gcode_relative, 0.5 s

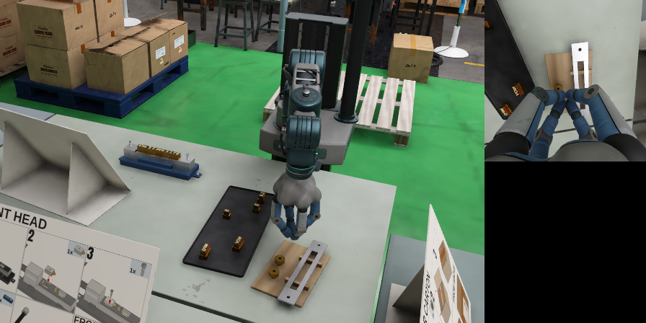R 699 142 963, 0 0 -100, 86 50 0, 5, tips 0 -12 158, 15 0 157, 0 13 158, -11 0 159. Base. Camera 1657 306 1703, -83 -26 -50, -32 95 4

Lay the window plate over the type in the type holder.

G91 G1 X8.8 Y14.9 Z-26.2 A0.0 B0.1 C1.8 S0.0
M100 (thumb) 0.0 2.2 -0.4
M100 (index) -5.5 0.0 0.5
M100 (middle) 0.0 -4.5 -0.1
M100 (ring) 1.1 0.0 -0.7
